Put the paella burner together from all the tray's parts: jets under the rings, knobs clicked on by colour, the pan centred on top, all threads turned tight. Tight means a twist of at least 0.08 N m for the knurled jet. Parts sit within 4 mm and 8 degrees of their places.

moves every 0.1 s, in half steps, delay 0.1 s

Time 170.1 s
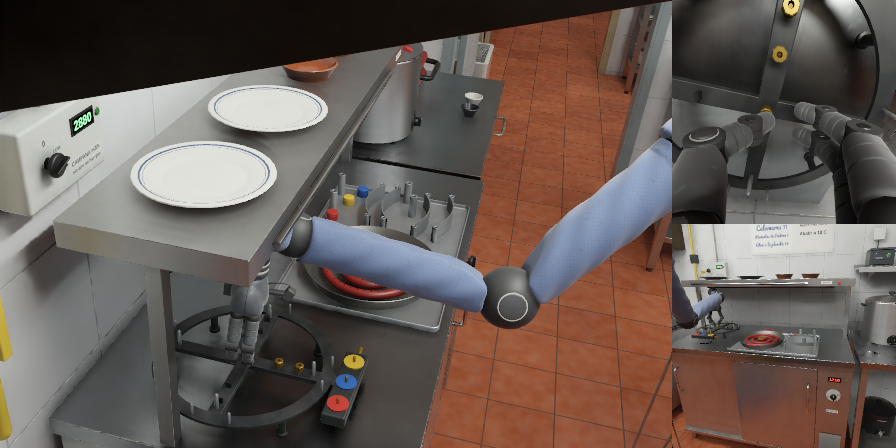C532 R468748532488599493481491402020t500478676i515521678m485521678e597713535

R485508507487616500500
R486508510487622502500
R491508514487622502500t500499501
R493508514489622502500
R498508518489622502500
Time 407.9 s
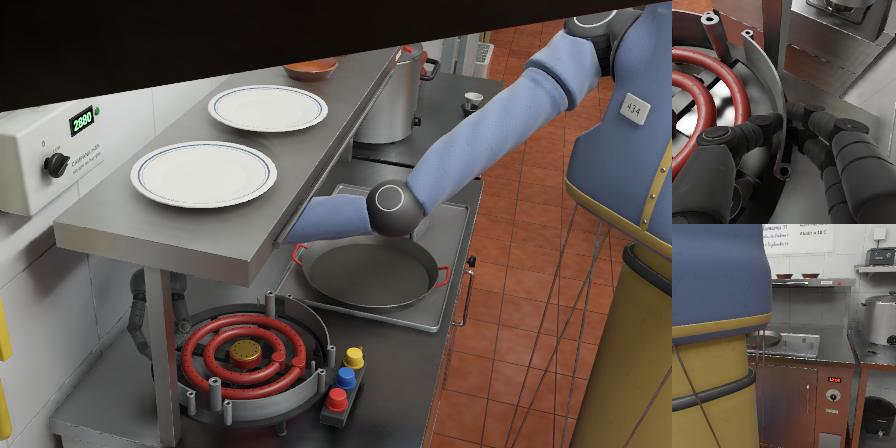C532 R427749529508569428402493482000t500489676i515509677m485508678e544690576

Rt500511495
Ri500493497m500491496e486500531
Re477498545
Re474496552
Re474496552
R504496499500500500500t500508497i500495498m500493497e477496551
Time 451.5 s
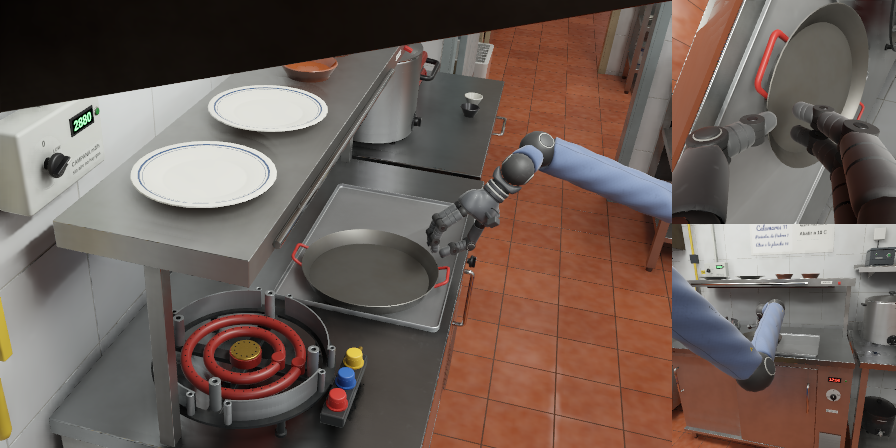C532 R581751640441579487422439483016t500480677i515519678m485519678e737722647

hold
hold
hold
R497506497
R490518492
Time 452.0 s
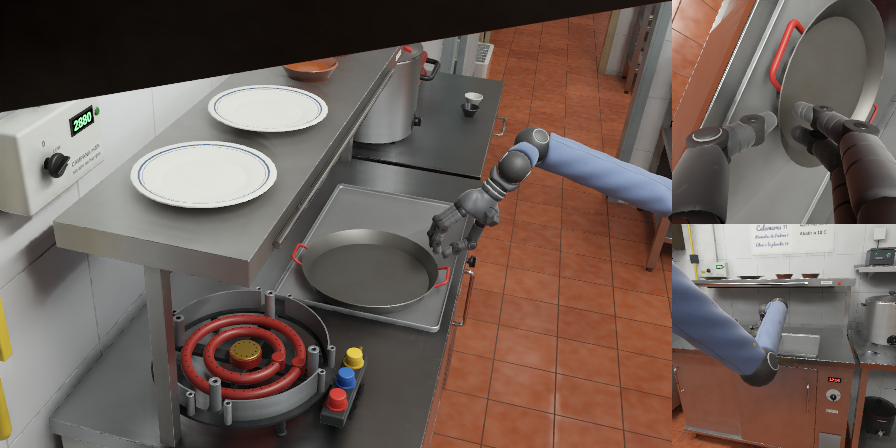C532 R581753640443581487421441483016t500480677i515519678m485519678e735721647

R486524491
R488524493
R489524494
R489524494
R493516495
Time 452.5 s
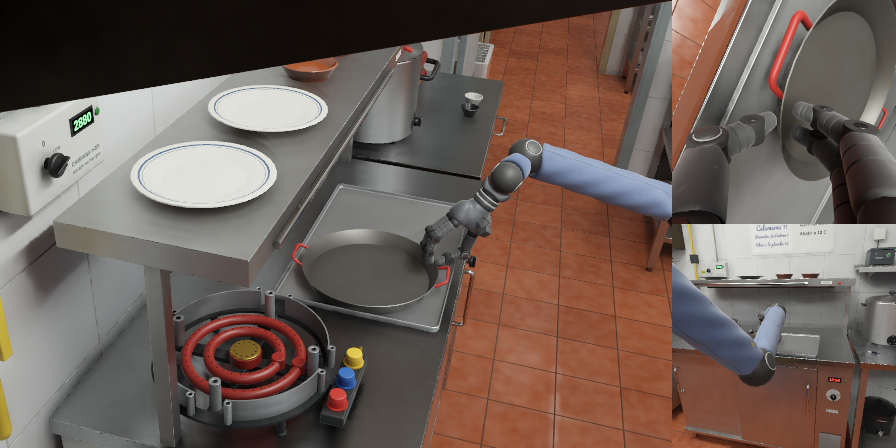C532 R577760639443581487421442483016t500480677i515519678m485519678e734721645

R497510497
R501504498
hold
hold
hold
Rt500505500i500494500m500494500
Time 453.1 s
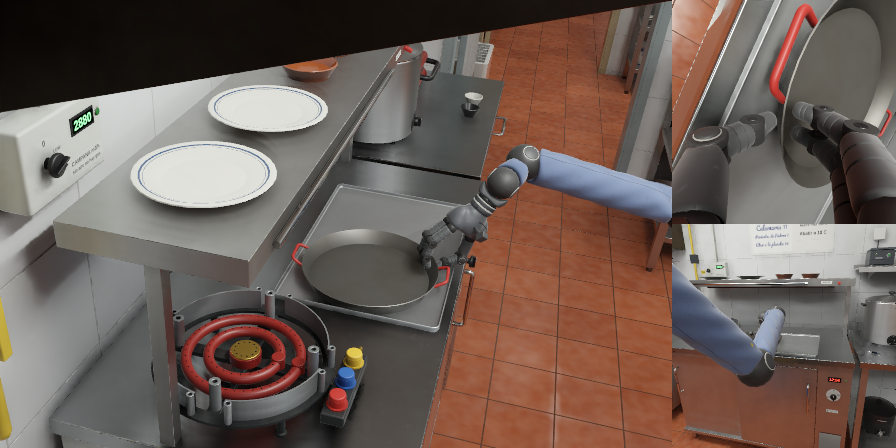C532 R576762639443581487421441483016t500480677i515519678m485519678e734722645

hold
Rt500505500i500494500m500494500
Rt500505500i500494500m500494500
Rt500500499i500494500m500494500
Rt500501499i500497499m500497499
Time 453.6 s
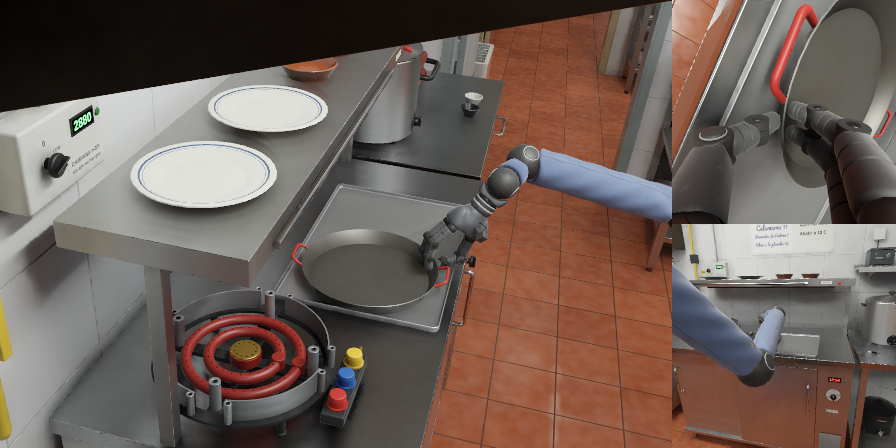C532 R576762639443581487421441483003t500484677i515510679m485511679e734722645

Rt500511495i500493496m500492496
Rt500526488i500483491m500483491
Rt500536478i500474485m500474485
Rt500535478i500474485m500473485
R503488499499500504500t500535478i500473485
R504480499500500506500t500534479
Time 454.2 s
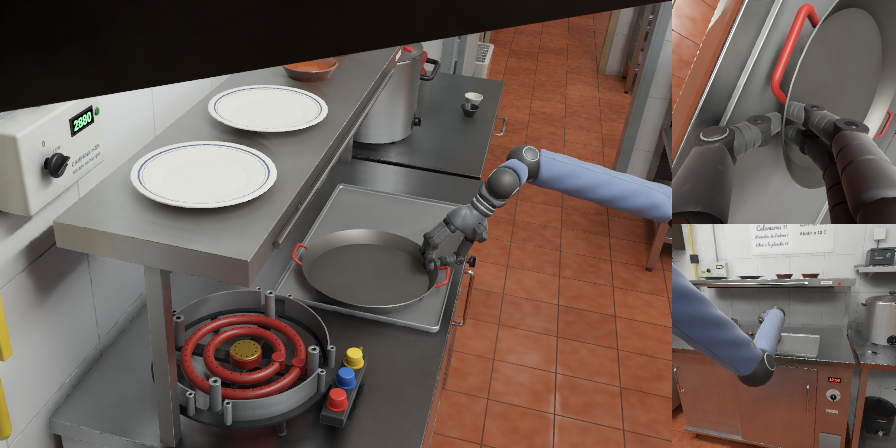C532 R576762639443581487421441483000t500488675i515509677m485509677e735722645

R507472498498500512500
R509466499495500519500
R511466500493500531500
R512468502491500542500
R514474503490500545500t500533480i500471484m500471484
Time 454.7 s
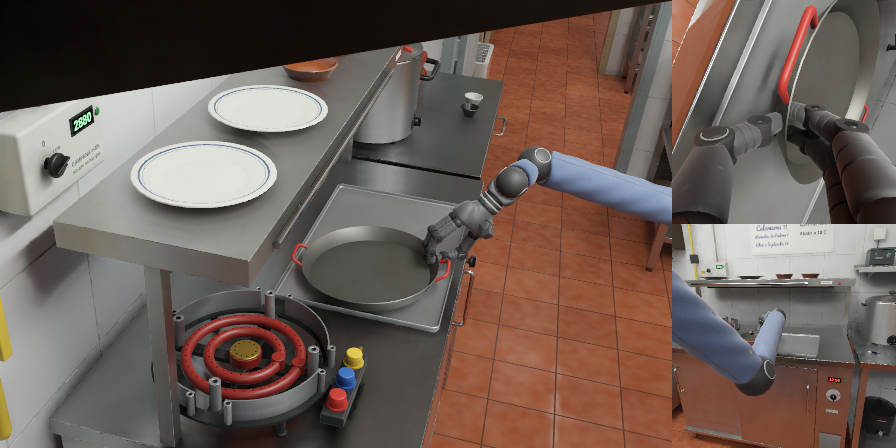C532 R577756638430570484432428485000t500489675i515510678m485510678e748728643

R514476503491500542500
R512478502494502540500
R512474502494502540500t500531482i500468482m500468482e550536450
R510466502493502538500
R509454503494502534500t500530483i500465479m500465479
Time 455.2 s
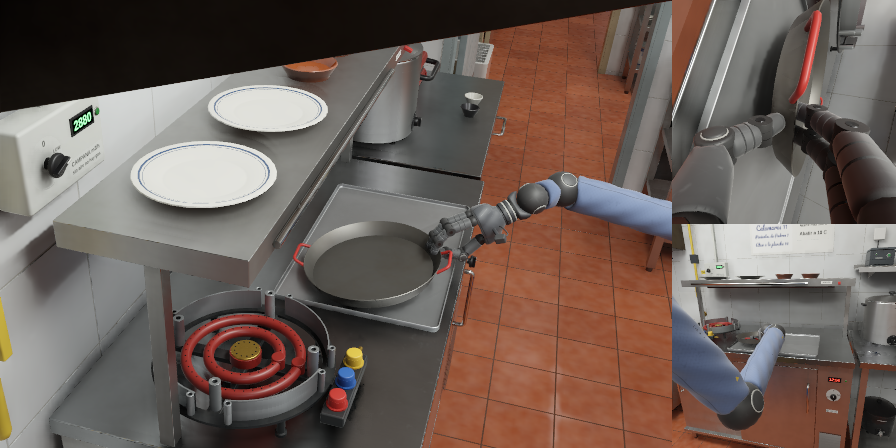C532 R579751639412543480458410491002t500490674i515514681m485514680e763737634

R508454501494502534500
R507466498494500528500i500463478
R505474498497500520500
hold
R503492497498500512500t500529484i500463477
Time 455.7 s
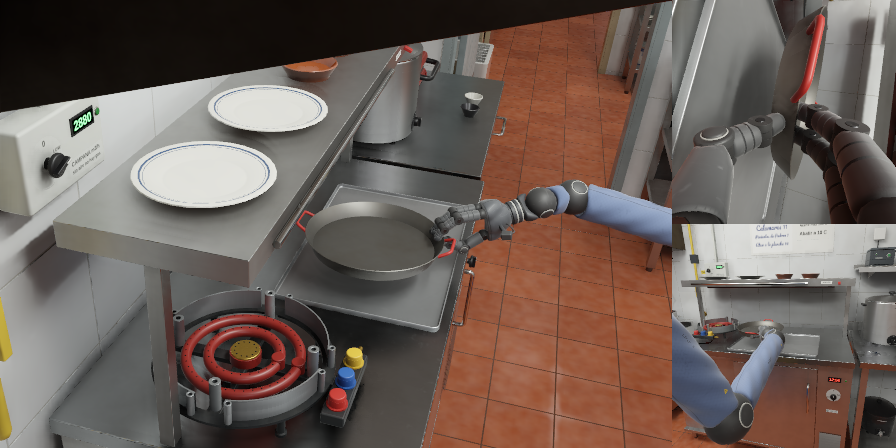C532 R580743639406529480472404494001t500490674i515514681m485513680e767739630

R501494498497500514500
hold
R503490499499498515500
hold
R504490499497500514500t500528485i500462476
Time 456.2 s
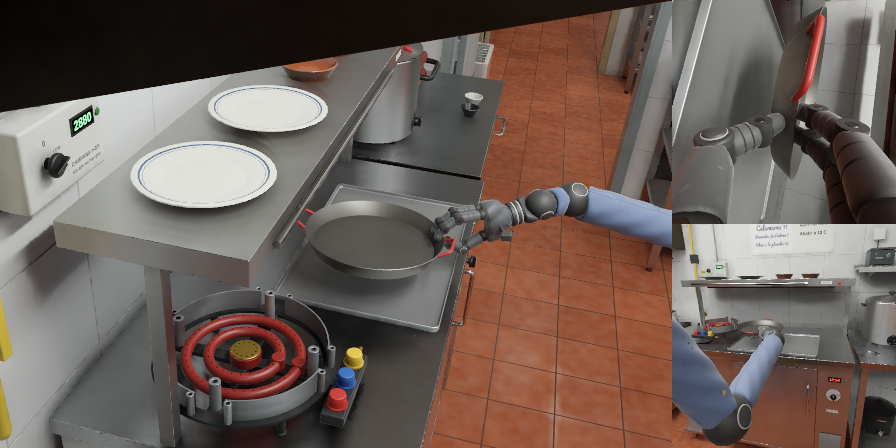C532 R580744639406526479474404494001t500490674i515514681m485512680e767739630

R503492497
hold
R493484485
R475472463
R458462440500500511500
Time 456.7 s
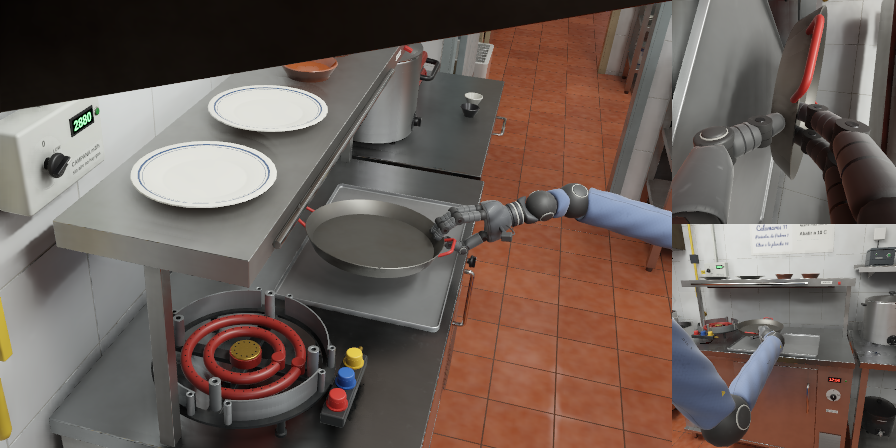C532 R578743638406526479475403495001t500490674i515514681m485512680e765740628

R449458424501498509500t500528486m500466479
R445458418
R442460415
R439464410498500510500
R439470410t500527487i500461475
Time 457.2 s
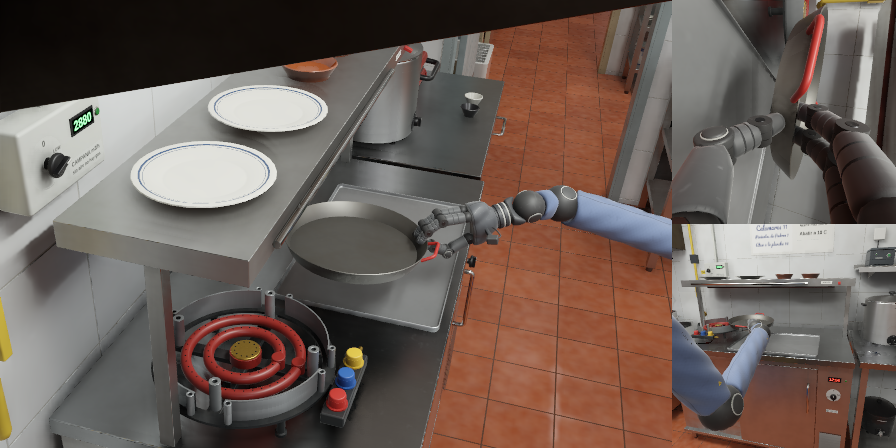C532 R563734617406527479474404494001t500490674i515514681m485512680e750740619

R438474407
R438480407500498511500
R438484407
R438486407
R438486407499500508500
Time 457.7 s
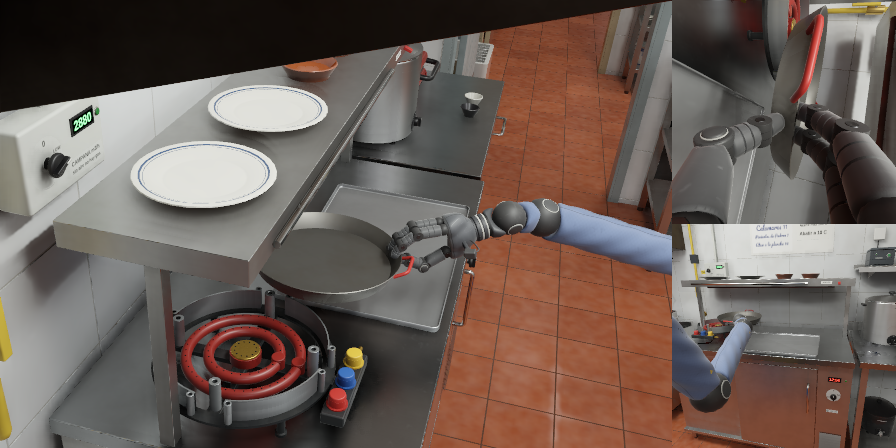C532 R546730594406527479474404493001t500489674i515514681m485512680e734739605

R440486408
R440488408500500511500
R440488408t500526488i500461474m500465478
R440490408
R441490410
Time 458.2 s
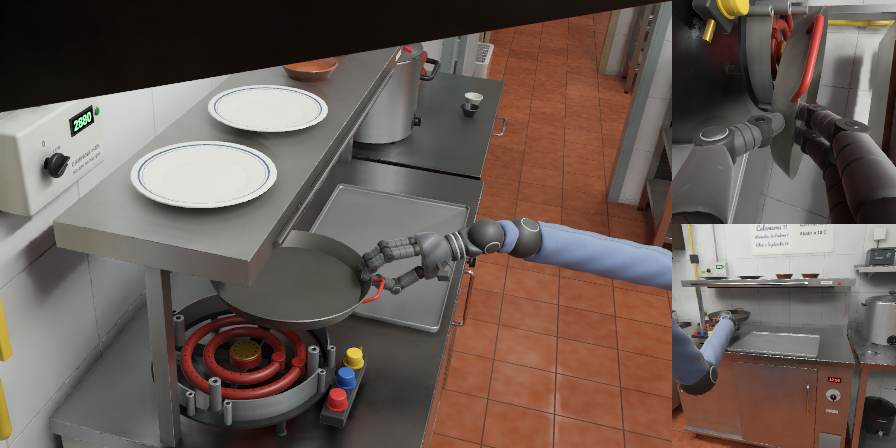C532 R528729570406528479473404492001t500489674i515514681m485512680e717734591

R444494414
R447498417499500508500
R455504426
R464514436497500508500
R479514454
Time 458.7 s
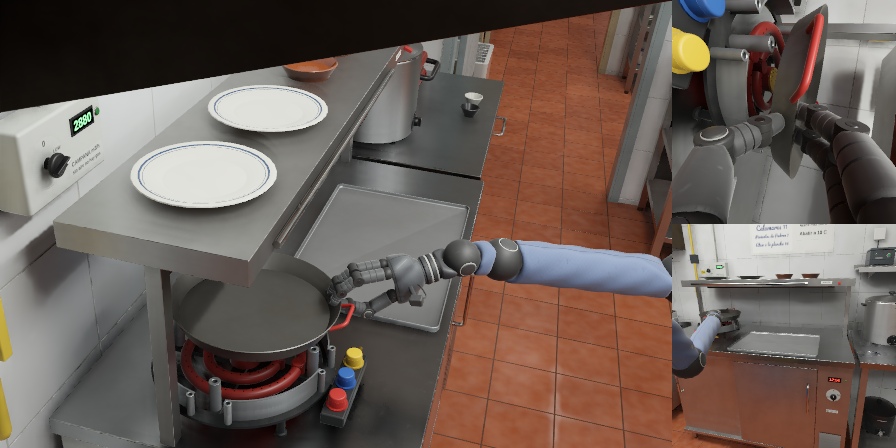C532 R513731549407529479472404492001t500489674i515514680m485512680e704727578

Rt500525489i500460474
R504494495
hold
hold
R503492497
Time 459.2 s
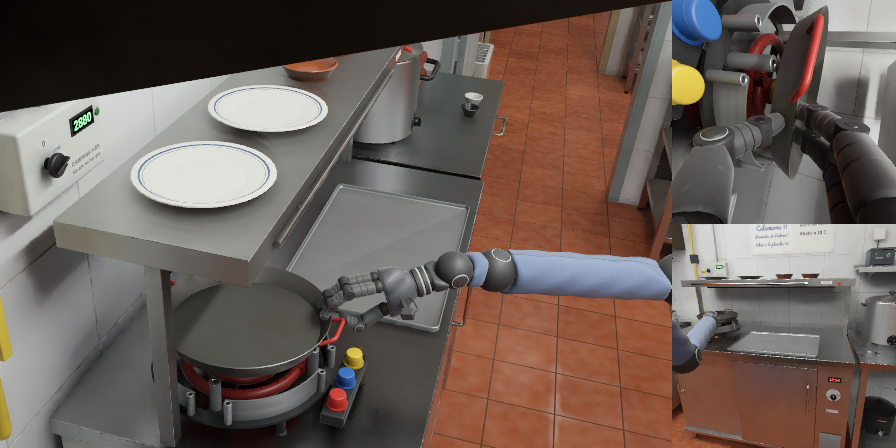C532 R511733545407529479472404492001t500489674i515514680m485512680e703726576

hold
Ri500460473m500465477
R503490497
hold
hold
hold
